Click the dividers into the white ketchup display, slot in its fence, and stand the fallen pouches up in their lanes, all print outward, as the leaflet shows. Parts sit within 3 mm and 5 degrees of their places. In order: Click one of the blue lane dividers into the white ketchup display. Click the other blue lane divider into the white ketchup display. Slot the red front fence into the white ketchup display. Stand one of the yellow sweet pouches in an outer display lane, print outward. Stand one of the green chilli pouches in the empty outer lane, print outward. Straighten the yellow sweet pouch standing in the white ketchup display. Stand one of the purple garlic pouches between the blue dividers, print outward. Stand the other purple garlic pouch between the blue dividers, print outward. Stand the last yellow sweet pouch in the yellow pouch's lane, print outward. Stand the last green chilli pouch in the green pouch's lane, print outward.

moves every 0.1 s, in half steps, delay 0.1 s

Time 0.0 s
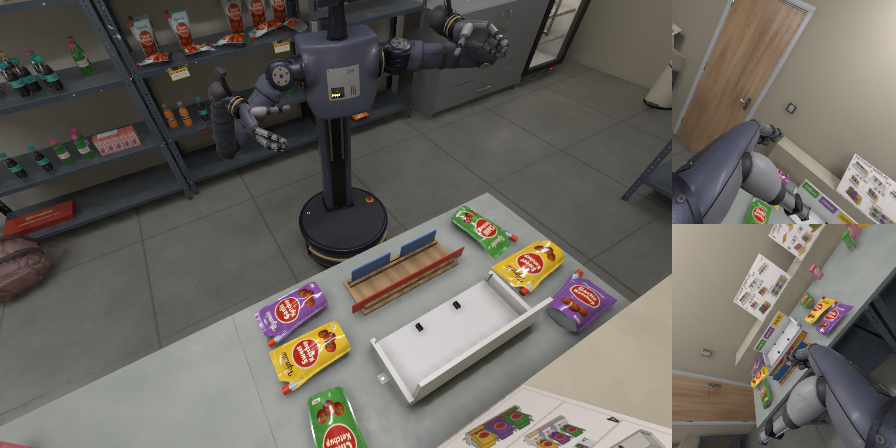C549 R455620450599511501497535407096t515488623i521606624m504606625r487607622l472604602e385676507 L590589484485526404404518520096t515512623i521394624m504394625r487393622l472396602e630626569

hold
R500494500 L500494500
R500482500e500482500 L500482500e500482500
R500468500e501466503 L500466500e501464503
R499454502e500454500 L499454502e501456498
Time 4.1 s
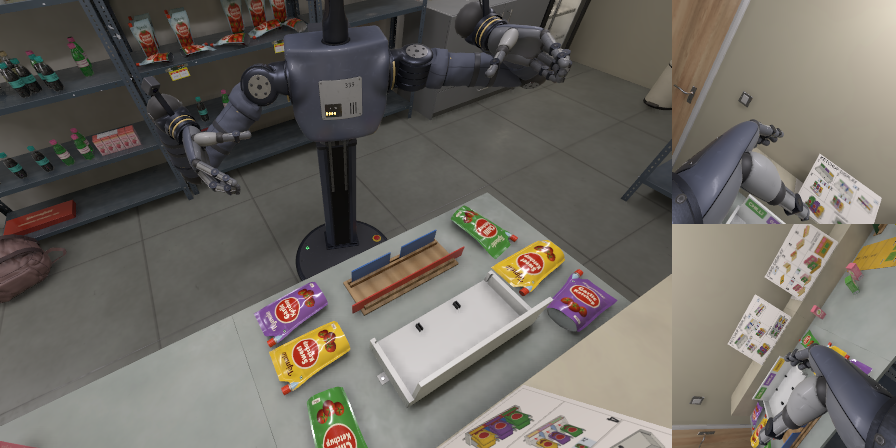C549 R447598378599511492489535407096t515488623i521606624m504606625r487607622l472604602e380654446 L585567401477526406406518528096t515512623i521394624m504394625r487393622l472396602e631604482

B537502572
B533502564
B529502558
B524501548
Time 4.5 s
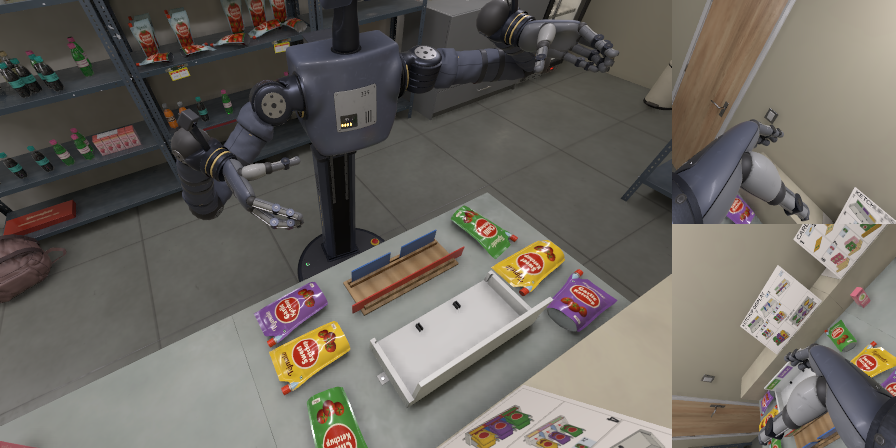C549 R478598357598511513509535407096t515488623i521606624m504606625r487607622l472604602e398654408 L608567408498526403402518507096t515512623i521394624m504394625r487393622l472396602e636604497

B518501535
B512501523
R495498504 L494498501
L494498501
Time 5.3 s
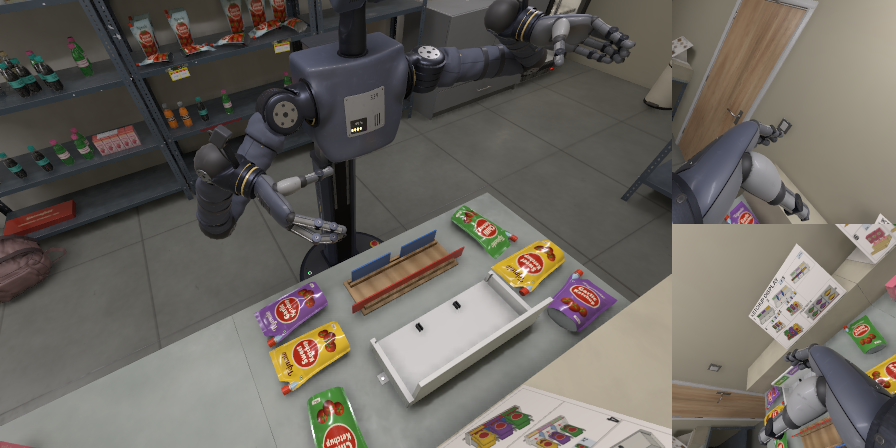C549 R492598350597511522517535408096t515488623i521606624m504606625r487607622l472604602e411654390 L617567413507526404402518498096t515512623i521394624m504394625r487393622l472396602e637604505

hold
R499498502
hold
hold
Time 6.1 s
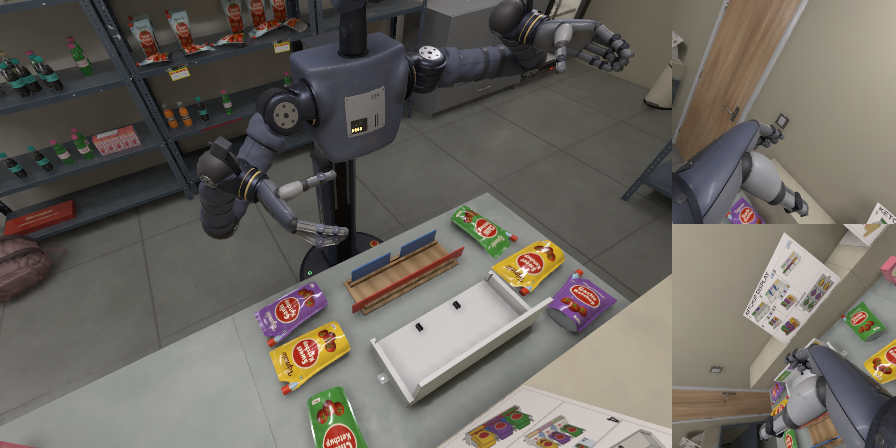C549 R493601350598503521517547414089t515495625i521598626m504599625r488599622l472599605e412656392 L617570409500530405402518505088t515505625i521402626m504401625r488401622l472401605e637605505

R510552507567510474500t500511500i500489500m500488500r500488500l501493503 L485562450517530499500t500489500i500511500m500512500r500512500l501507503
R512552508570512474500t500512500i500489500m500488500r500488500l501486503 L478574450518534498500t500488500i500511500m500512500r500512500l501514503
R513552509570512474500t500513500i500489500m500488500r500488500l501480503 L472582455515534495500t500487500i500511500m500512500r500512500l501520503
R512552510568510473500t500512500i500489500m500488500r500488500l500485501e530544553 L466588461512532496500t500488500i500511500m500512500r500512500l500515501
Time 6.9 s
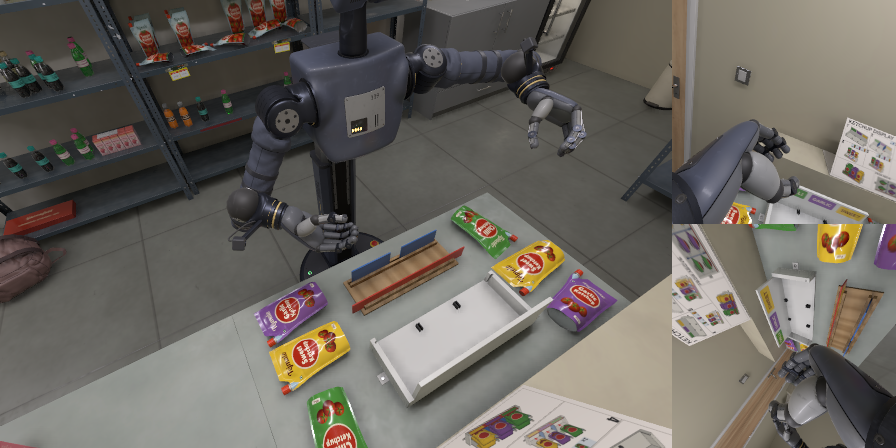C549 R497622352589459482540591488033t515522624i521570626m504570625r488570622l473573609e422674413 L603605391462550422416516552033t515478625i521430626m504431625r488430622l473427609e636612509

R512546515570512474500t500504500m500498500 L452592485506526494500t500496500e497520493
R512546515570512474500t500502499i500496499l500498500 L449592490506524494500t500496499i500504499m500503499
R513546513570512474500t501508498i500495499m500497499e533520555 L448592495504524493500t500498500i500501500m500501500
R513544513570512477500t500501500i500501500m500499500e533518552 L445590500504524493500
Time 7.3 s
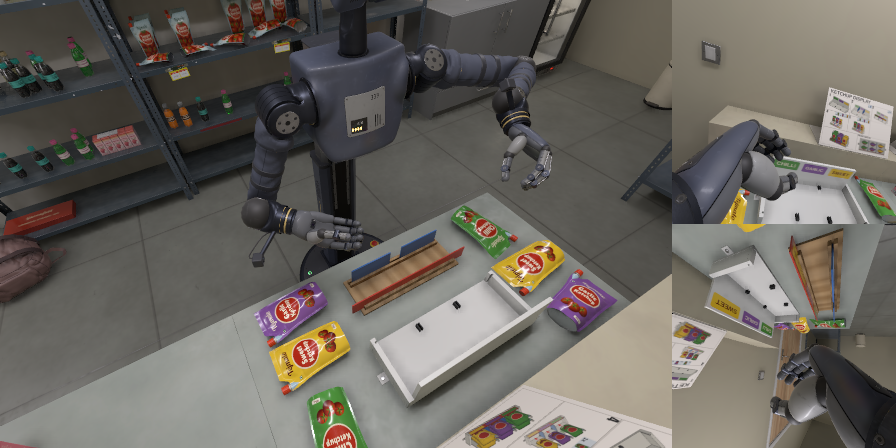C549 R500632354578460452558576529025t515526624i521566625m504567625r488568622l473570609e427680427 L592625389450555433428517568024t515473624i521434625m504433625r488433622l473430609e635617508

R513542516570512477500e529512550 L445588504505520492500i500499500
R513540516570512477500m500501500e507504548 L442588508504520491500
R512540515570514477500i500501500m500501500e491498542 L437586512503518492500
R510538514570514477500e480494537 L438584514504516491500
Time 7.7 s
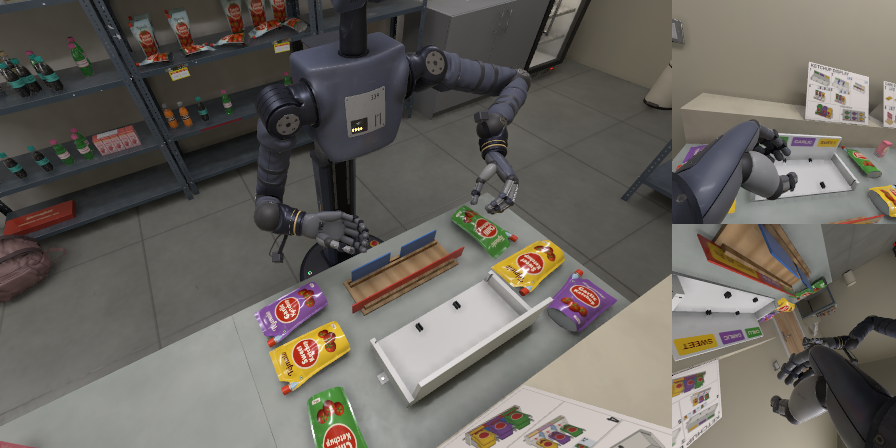C549 R502642356566479428573542555024t515527624i521567625m504566625r488567622l472569609e432682438 L579645390444561443441519579025t515473625i521434625m504433625r488433622l473430609e634626506

R509538515570514477500e484492532 L436582521504516491500
R509536515572514478500e495496530 L437580523504516491500
R512534515571514479500e489494521 L435578527502514489500
R513534513571516479500e495496518 L436578528503510488500
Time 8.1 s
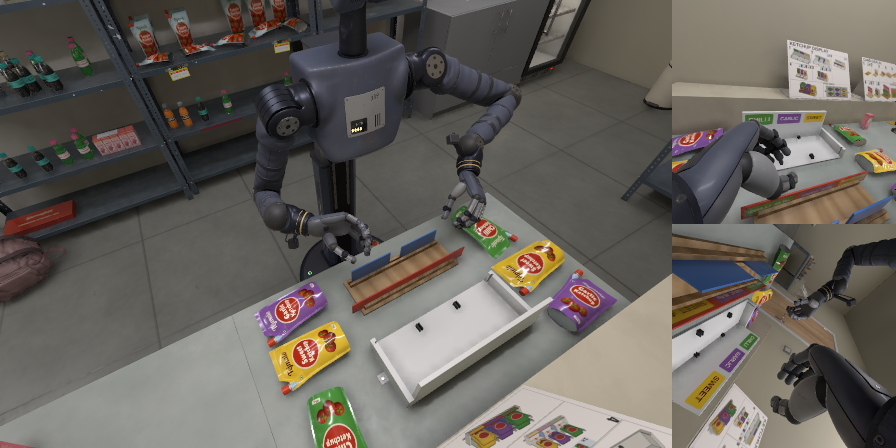C549 R504651359557511418582497557025t515527624i521567625m504567625r488567622l472569609e430681445 L565663395442566452453521585025t515473625i521434625m504433625r488433622l473430609e630637504

R510534514571516479500e490494515 L439576527504508491500
R509532515571516479500e497496512 L446568524503508492500
R509530515573516481500e491496506 L462550518502506494500
R511530517573516481500e499500504 L477532509501504496500
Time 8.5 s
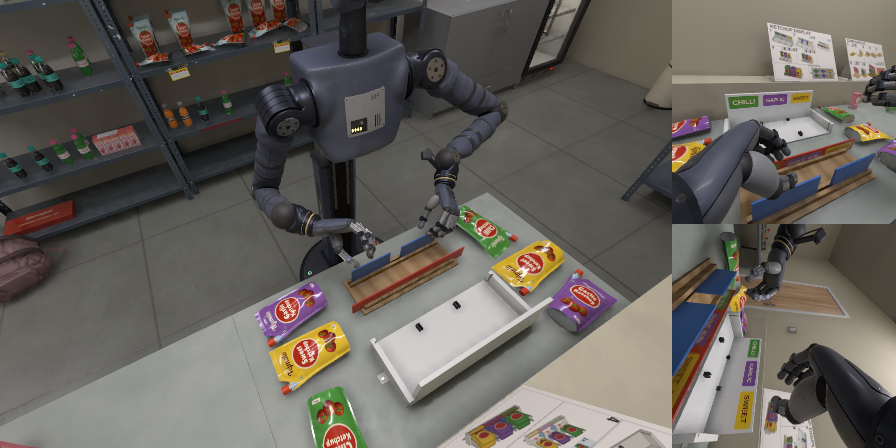C549 R506660362551545427585460535025t515527624i521567625m504567625r488567622l472569609e428680449 L553679400444571457460523589025t515473625i521434625m504433625r488433622l473430609e624649504

R511528517571516482500e496498502 L491516503
R510528518571516482500e505500503 L496506502501500498500
R508526520571518482500e502498501
R510526521572518485500e508502503 L500500500
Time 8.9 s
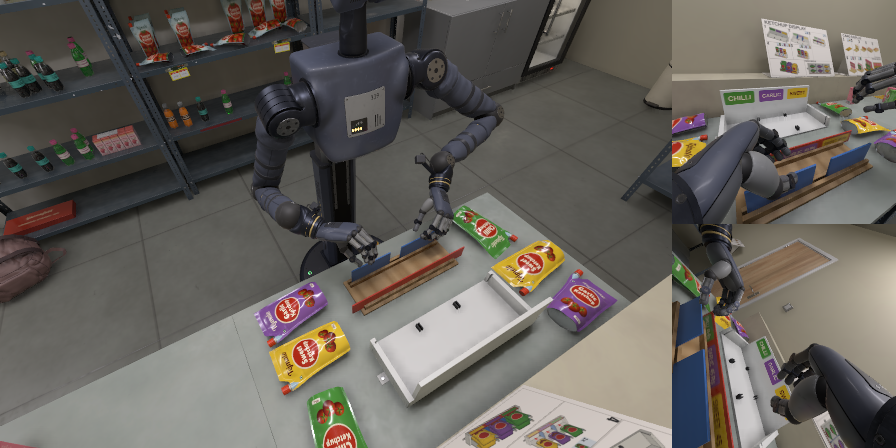C549 R508667367552571453580440496025t515527624i521567625m504567625r488567622l472569609e428680449 L551682401445572457461523589025t515473625i521434625m504433625r488433622l473430609e621652504

R509524523572518485500e501500498
R509524523572520485500e506502502
R508528524574520486500e524508511
R510528525571518487500e537510517
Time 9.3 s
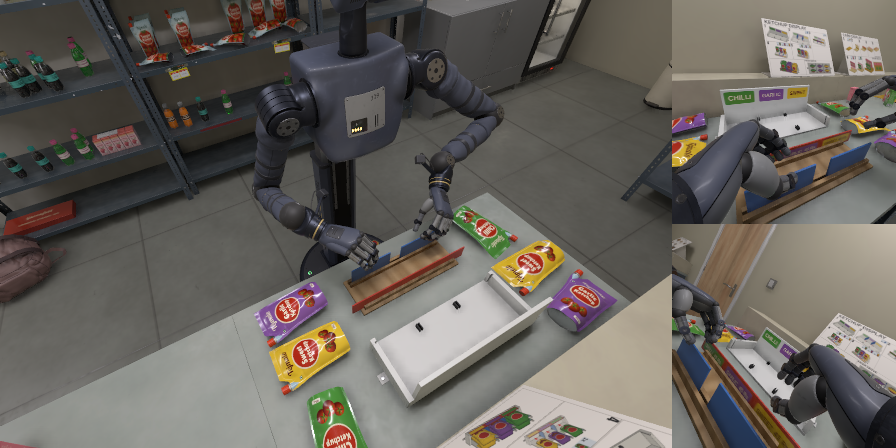C549 R510673373556582488569445453025t515527624i521567625m504567625r488567622l472569609e429680450 L551682401445572457461523589025t515473625i521434625m504433625r488433622l473430609e621652504

R509530523567518489500e540508519
R507532519561516490500e573510531
R506528513546512492500e595510534
R506520509529508495500e585506527
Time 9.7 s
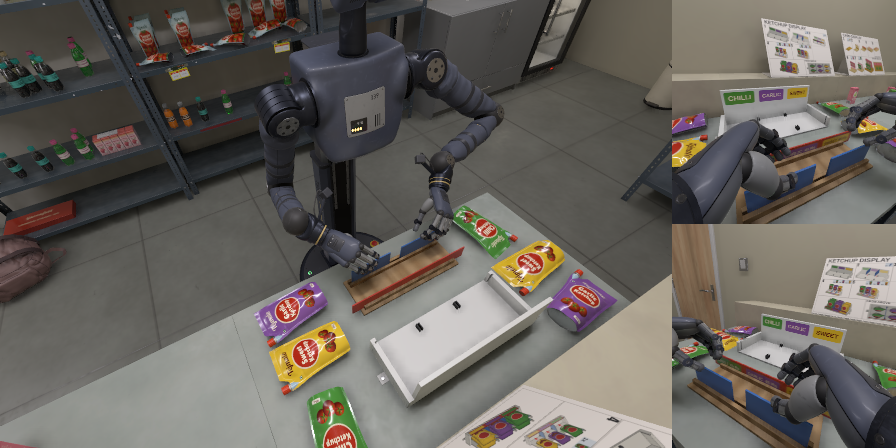C549 R512680379564575519558470424025t515527624i521567625m504567625r488567622l472569609e440682455 L551682401445572457461523589025t515473625i521434625m504433625r488433622l473430609e621651504

R504512505516504498500e551502514
Re519502503
hold
hold
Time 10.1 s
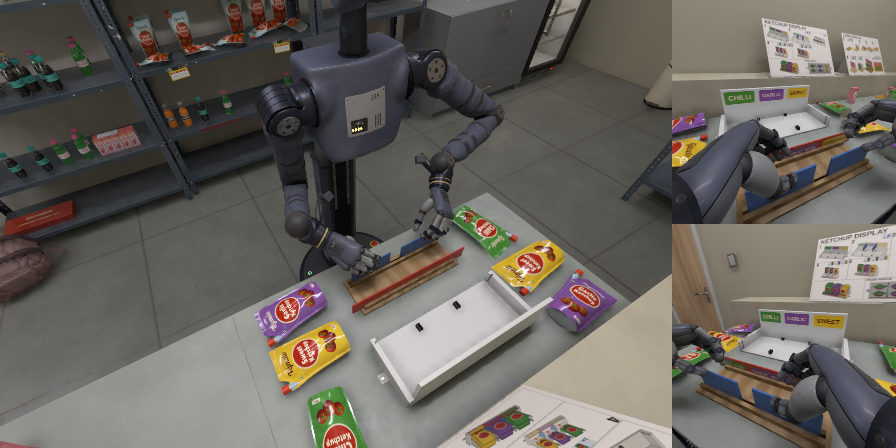C549 R513682380565572524555477420025t515527624i521567625m504567625r488567622l472569609e452683459 L551682401445572457461523589025t515473625i521434625m504433625r488433622l473430609e621652504

hold
hold
R499518502e482496505 L500518500
R497536501499500502500e463494509 L498536499
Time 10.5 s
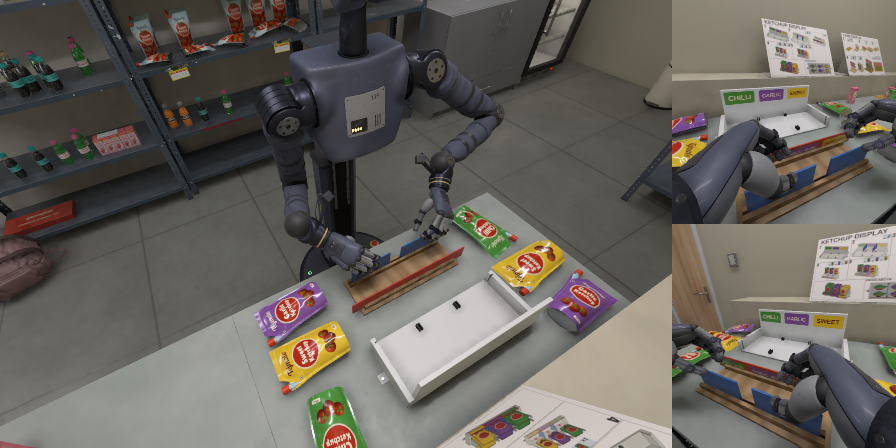C549 R513682380565572524555477420025t515527624i521567625m504567625r488567622l472569609e452683459 L551682401445572457461523589025t515473625i521434625m504433625r488433622l473430609e621652504

R497544501e454494508 L496544499
R500542500e458494506 L497542501
R500534500e473494504 L500536500
R500524500e490496505 L502524501
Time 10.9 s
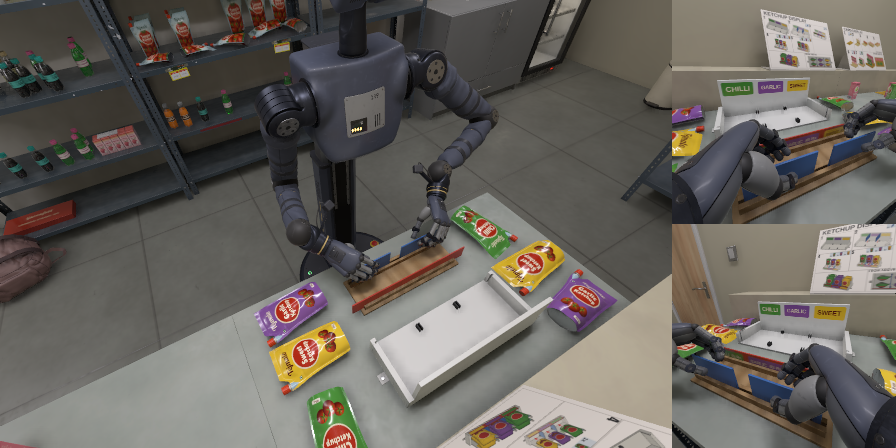C549 R513691380565572524556477420025t515527624i521567625m504567625r488567622l472569609e443682460 L551691401445572457461523589025t515473625i521434625m504433625r488433622l473430609e618655506

R500512500 L500512500
L500504500
hold
hold
Rt500505500i500495500m500495500r500495500l500495500 Lt500494500i500504500m500505500r500505500l500505500
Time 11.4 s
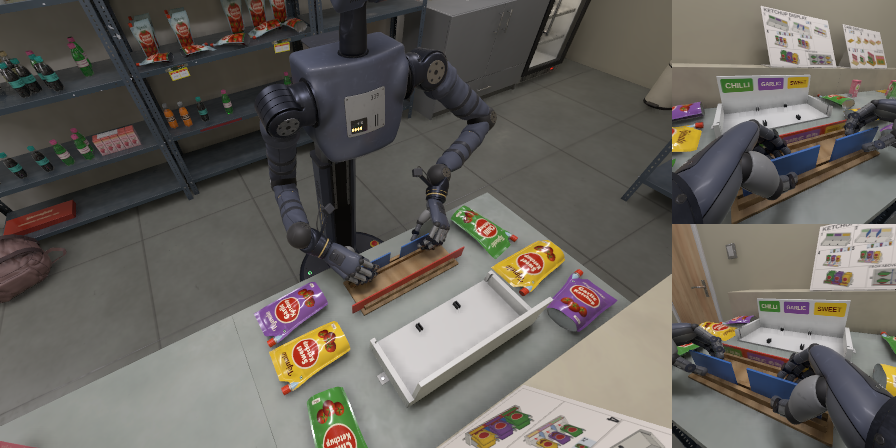C549 R513694380565572524555477420025t515527624i521567625m504567625r488567622l472569609e442681460 L551694401445572457461523589025t515473625i521434625m504433625r488433622l473430609e617656506

hold
Rt500505500i500495500m500495500r500494500l500495500 Li500504500m500505500r500505500l500505500
Rt500504500i500495500m500495500r500494500l500494500 Lt500495500i500504500m500505500r500505500l500506500
Rt500504500i500495500m500495500r500495500l500494500 Lt500495500i500504500m500505500r500505500l500506500
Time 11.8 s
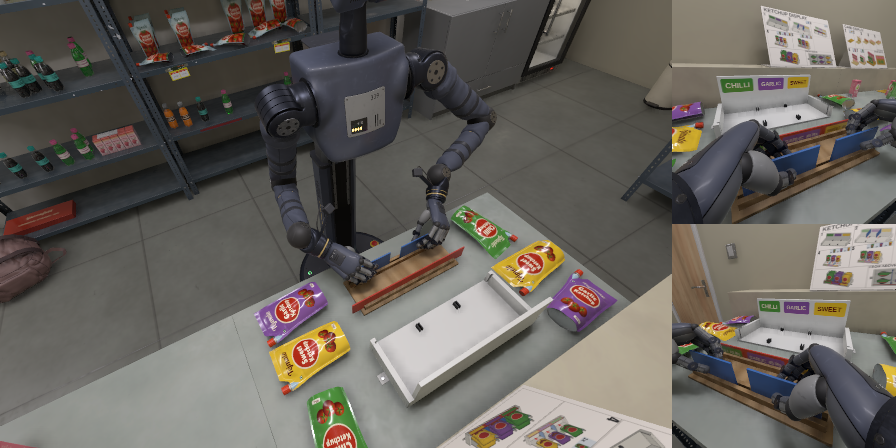C549 R513693380565572524555477420015t515532624i521562625m504562625r488562622l472564609e442681460 L551694401445572457461523589015t515468625i521438625m504438625r488438622l472435609e617656506

Rt500504500i500495500m500495500r500494500l500494500 Lt500495500i500505500m500506500r500505500l500506500
Rt500504500i500495500m500495500r500494500l500494500 Lt500495500i500505500m500506500r500505500l500506500
Rt500504500i500495500m500495500r500494500l500494500 Lt500495500i500505500m500506500r500505500l500506500
Rt500505500i500494500m500495500r500495500 Lt500495500i500505500m500505500r500506500l500505500
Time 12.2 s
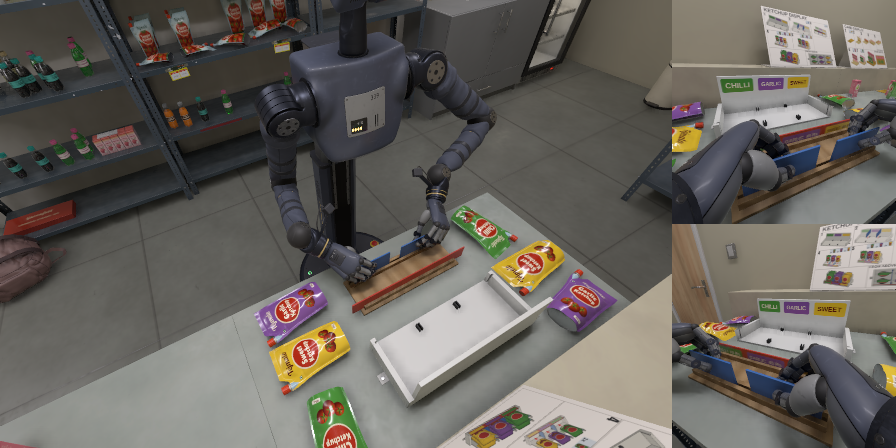C549 R513693380565572524555477420004t515537624i521556626m504555625r487554622l472556610e442681460 L551694401445572457461523589003t515462625i521443626m504445626r488444622l472443610e617656506

Rt500505500i500499500m500496500 Lt500493498i500503499m500502499r500505500l500504500
Rt500507498i500494498m500499499r500496500l501497500 Lt502480491i499510496m500504497
Rt502520491i499487494m500496497 Lt504468483i499516492m501507495
Rt504532483i498480491m501492495 Lt504466481i499519491m501509495
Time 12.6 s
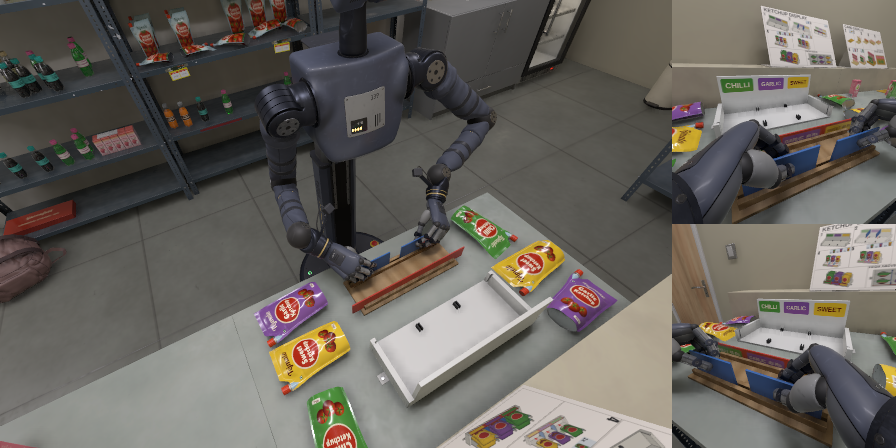C549 R513693380565572524555477420000t516539625i521555626m504553626r487550622l472552610e442681460 L551694401445572457461523589000t516459624i521444626m504447625r487449622l472448610e617656506

Rt504533481i498479490m501491495r501495497 Li498521490m501511494r500502499l501501500
Rt504533482i497478489m501491495r501493497l500498500 Lt502468483
Rt503533482r501494497 Lt499467482m500509495
Rt503532483 Lr501505498
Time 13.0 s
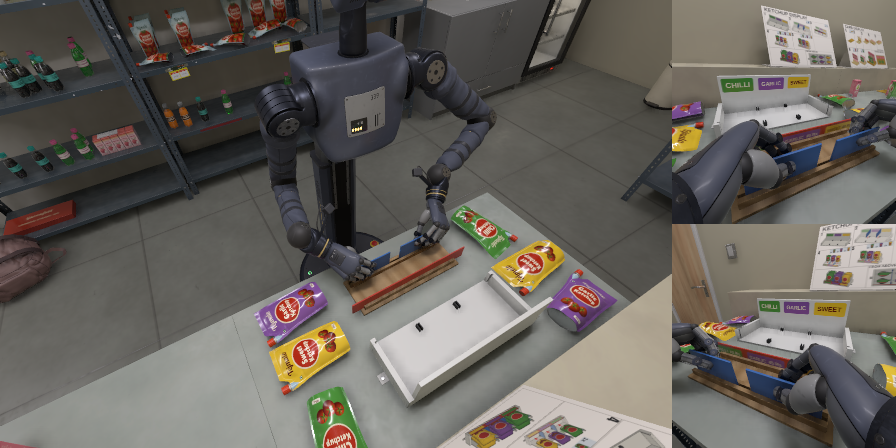C549 R513693380565572524555477420000t516541624i521555626m505552625r487548622l473550610e442681460 L551694401445572457461523589000t519458624i525444626m505448625r487450622l473449610e617656506

Rr502494497
hold
R499490502
R499474502
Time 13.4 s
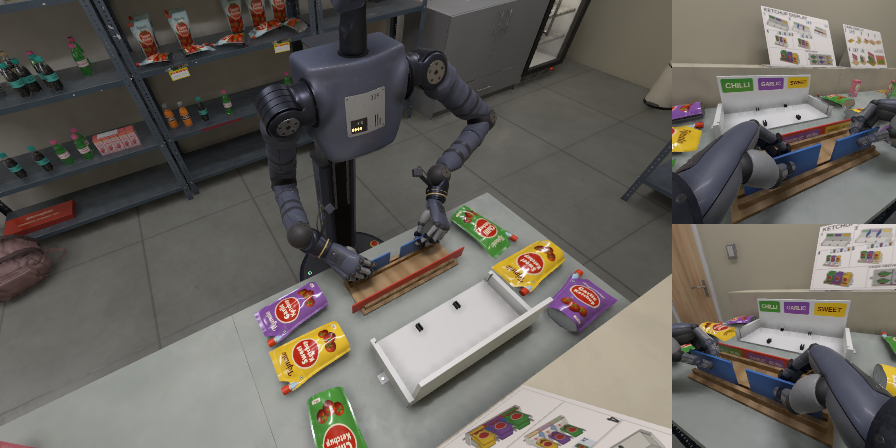C549 R513693380565572524555477420000t516541624i521554626m505552625r488548622l473549610e442681460 L551694401445572457461523589000t518458624i525444626m505448625r487451621l473449610e617656506

R504462501498500499500
R512458500493500496500
R525456502484498492500 Lt499468482i495522489
R542454501474494488500
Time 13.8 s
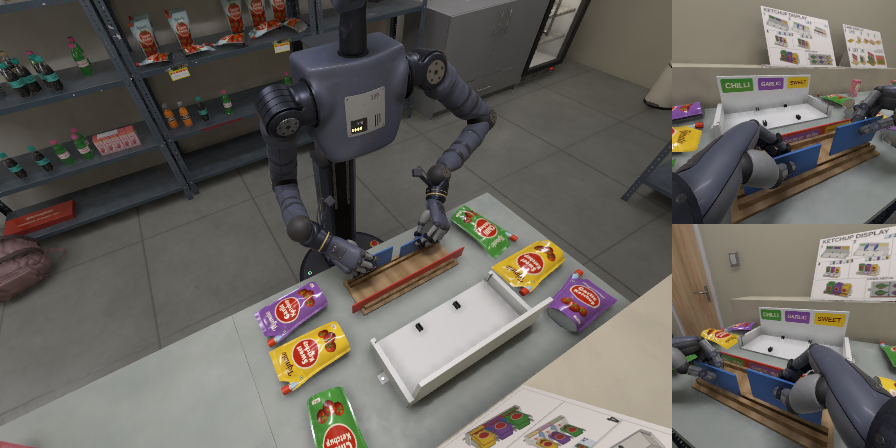C549 R515685380566572521555473421000t517540624i521554626m505551624r488547622l473549610e443682459 L551694401445572457461523589000t518458624i525444626m505448625r487451621l473449610e617656506

R554452502469494485500e509504497
R560452503466494483500e493502488 Lt500469483i499522490m500510495r501505497
R560452503465494484500e500504488
R562454504465494484500e518504490 L499500502500500500500
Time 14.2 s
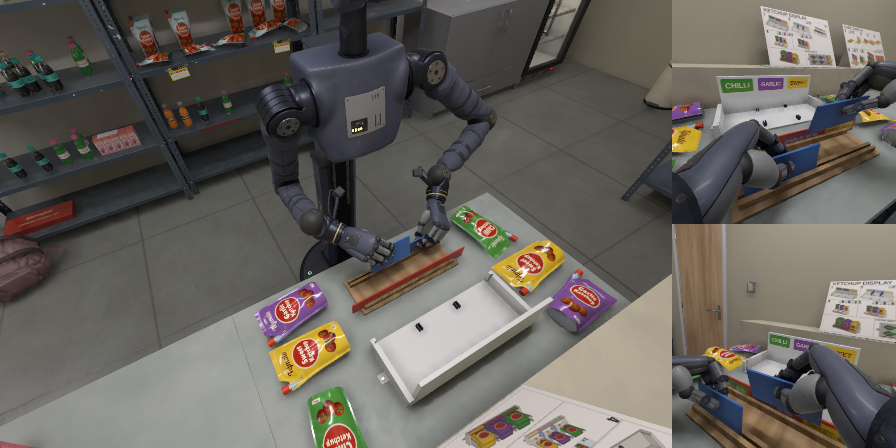C549 R527675380573568508554449433000t517540624i521554626m505551624r488547622l473549610e444683458 L551694401445572457461523589000t517458623i520444625m504448625r487451621l473449610e617656506

R565454507466494483500e514506483
R568454506466494483500t502533482m500492496r501496498e500508467
R566454505465494484500e495508453
R566454505467494485500e494508443
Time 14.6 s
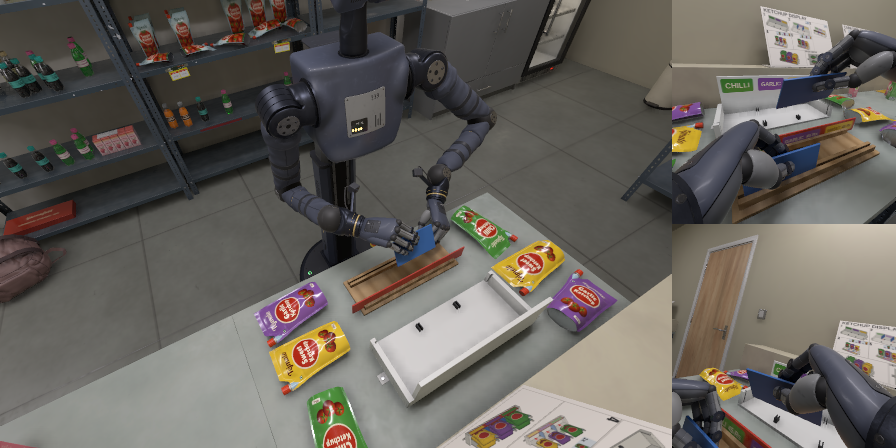C549 R541664381581559495550428452000t517540624i521554626m505551624r488547622l473549610e447684453 L551694401445572457461523589000t517458623i521444626m504448625r487451621l473449610e617656506

R568454506467494485500e496506433 Lt499469484
R569456507465494484500e500506423
R568456509465492484500e502502413
R567454508465492487500e505496401
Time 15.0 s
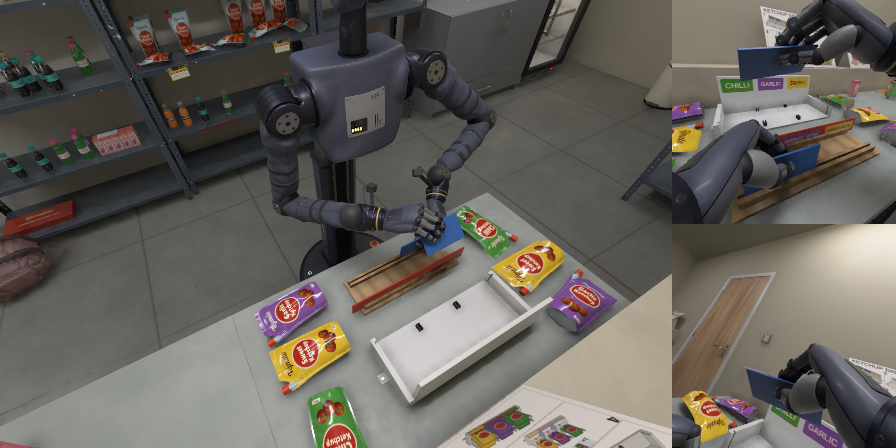C549 R557654382587547486543413475000t517540624i521554626m505551624r488547622l473549610e447685439 L551694401445572457461523589000t517458624i521444626m504448625r487451621l473449610e617656506

R566454505465494487500e514488399 Lt498469483
R566456505464494486500e521482399
R567456508465492487500e525472389
R567456508464492489500i498477489m500493497r500496498e522456368
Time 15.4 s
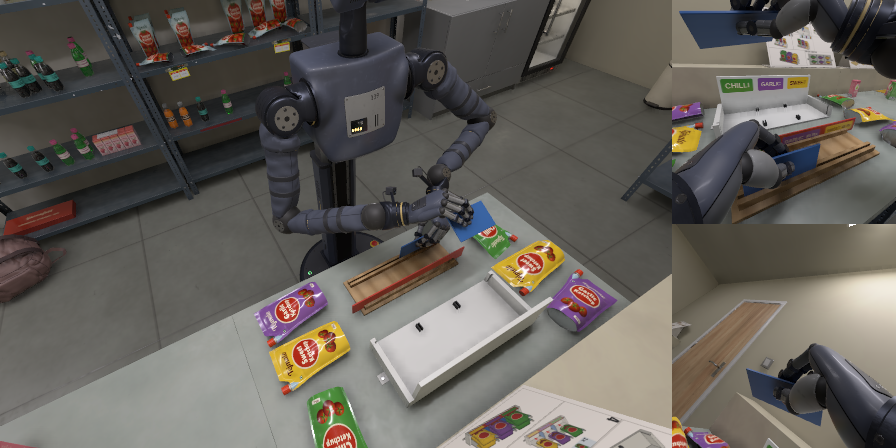C549 R572644383592533479534406502000t517540624i521555626m505551624r488547622l473549610e450683418 L551694401445572457461523589000t517458624i521444626m504448625r487451621l473449610e617656506

R565456507463494490500e520430348
R561456502464494493500e528408348
R558456502463494495500
R561452506463494495500t501532483r501496498 Lt497469483i498522489
